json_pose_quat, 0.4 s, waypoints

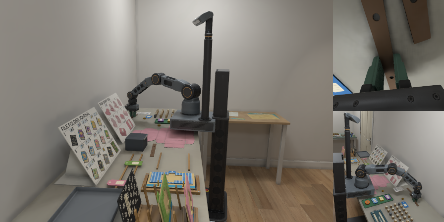R 609 -249 12, -1 0 -100, 100 -9 -1, 21. Base. Camera -168 1915 581, 21 -95 -22, -98 -21 1
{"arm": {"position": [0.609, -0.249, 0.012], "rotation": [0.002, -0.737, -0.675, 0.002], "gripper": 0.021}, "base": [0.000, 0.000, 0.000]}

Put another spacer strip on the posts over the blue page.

{"arm": {"position": [0.605, -0.242, 0.042], "rotation": [0.002, -0.739, -0.674, 0.003], "gripper": 0.011}}
